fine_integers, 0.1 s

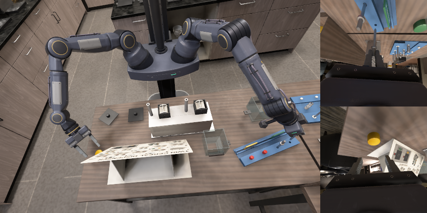R 605 -411 85, 55 45 -71, -64 77 0, 66. L 640 562 135, 20 69 -70, -97 22 -6, 9. Base. Camera 896 22 832, -56 -7 -83, 6 99 -13
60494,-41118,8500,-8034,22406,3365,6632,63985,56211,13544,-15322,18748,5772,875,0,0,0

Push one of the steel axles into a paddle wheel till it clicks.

60464,-41143,8510,-8032,22403,3364,6632,61323,54071,15345,-17404,17813,3143,3,8,-3,-2
